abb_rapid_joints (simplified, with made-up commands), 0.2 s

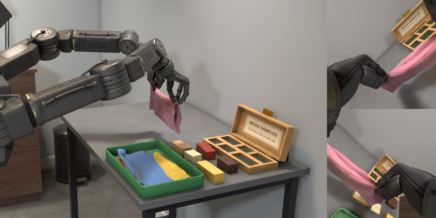R joints 106 4 -99 51 -104 69 -126, 694 -2 987, 3 0 -100, 100 -5 3, 0, tips 13 26 104, 19 38 104, 3 39 106, -11 38 102, -24 40 91. L joints 113 27 -112 63 91 -56 36, 705 177 987, 3 0 -100, -100 6 -3, 0, tips 15 -32 104, 18 -43 106, 4 -44 103, -11 -38 102, -23 -40 92. Torso joints 593. Base. Camera -77 -1316 1412, 46 84 -29, 88 -47 2
T_ROB_R: MoveAbsJ [105.9,3.9,-98.6,51.3,-104.0,69.4,-125.5], v10, fine, tool0;
T_ROB_R: g_MoveTo 0.2;
T_ROB_R: Set_thumb [13.3,25.9,104.2];
T_ROB_R: Set_index [19.0,38.3,104.2];
T_ROB_R: Set_middle [2.7,39.0,105.9];
T_ROB_R: Set_ring [-10.8,37.8,102.1];
T_ROB_R: Set_little [-23.5,39.5,91.4];
T_ROB_L: MoveAbsJ [112.5,27.3,-111.5,63.3,90.9,-56.3,35.6], v10, fine, tool0;
T_ROB_L: g_MoveTo 0.0;
T_ROB_L: Set_thumb [14.6,-31.9,103.7];
T_ROB_L: Set_index [18.3,-42.9,105.8];
T_ROB_L: Set_middle [4.3,-44.1,103.1];
T_ROB_L: Set_ring [-10.6,-38.3,102.3];
T_ROB_L: Set_little [-22.8,-39.9,91.9];
Set_torso [593.4];
Set_base [0.0,0.0,0.0];

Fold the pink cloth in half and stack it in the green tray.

T_ROB_R: MoveAbsJ [106.0,4.0,-98.6,51.6,-104.1,69.5,-125.3], v10, fine, tool0;
T_ROB_R: g_MoveTo 0.4;
T_ROB_R: Set_thumb [14.9,45.9,96.9];
T_ROB_R: Set_index [15.6,27.7,99.3];
T_ROB_R: Set_middle [4.1,32.3,102.1];
T_ROB_R: Set_ring [-10.8,37.7,102.1];
T_ROB_R: Set_little [-23.5,39.9,91.3];
T_ROB_L: MoveAbsJ [112.7,27.4,-111.6,63.6,90.8,-56.3,35.7], v10, fine, tool0;
T_ROB_L: g_MoveTo 0.3;
T_ROB_L: Set_thumb [17.5,-64.7,84.8];
T_ROB_L: Set_index [14.6,-19.4,93.3];
T_ROB_L: Set_middle [3.4,-40.8,101.4];
T_ROB_L: Set_ring [-10.3,-38.5,102.2];
T_ROB_L: Set_little [-23.5,-40.5,91.9];
Set_base [0.1,0.3,0.0];
